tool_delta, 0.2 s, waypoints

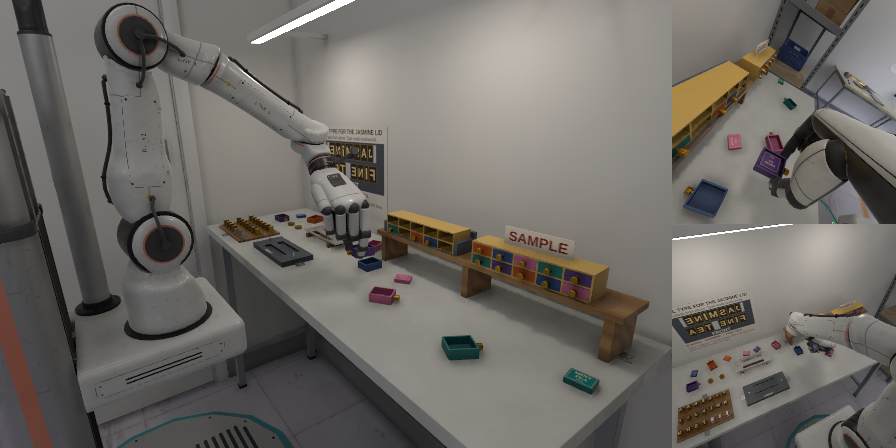R 31 306 854, 8 100 4, 44 0 -90, 19, tips 22 39 176, 21 95 178, 9 64 89, -14 60 80, -31 59 73. Base. Camera 405, -1 28 96, 100 4 0

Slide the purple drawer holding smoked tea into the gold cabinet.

R552497489500502495485t502516496i502484496m500500500r500500500l501500500
